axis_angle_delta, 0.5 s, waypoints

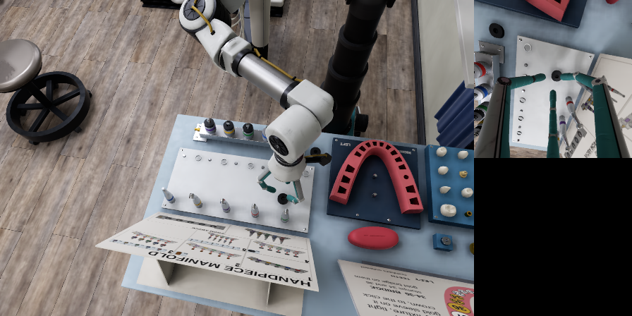R 585 -156 54, -1 0 -100, 96 -27 -1, 38, tips 0 -25 200, 22 12 200, -22 13 200. Base. Camera 906 -146 868, -42 -17 -89, -22 97 -8

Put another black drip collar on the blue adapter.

position: 0.9 0.1 -2.2; rotation: 0.06 -0.92 0.39 0.9; gripper: 3.8; index: 0.0 0.0 0.0; middle: 0.0 0.0 0.0
base: 0.0 0.0 0.0
